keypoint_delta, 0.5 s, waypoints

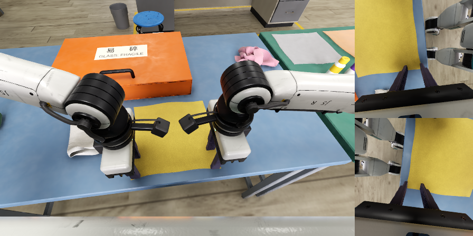R 99 433 176, 0 100 -1, -12 1 99, 44. L -112 433 150, -1 100 0, 12 0 -99, 43. Base. Head 0 55. Camera 461, 0 82 57, 100 0 0

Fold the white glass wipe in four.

R500513500 L498512499502501506503500497 B500500500
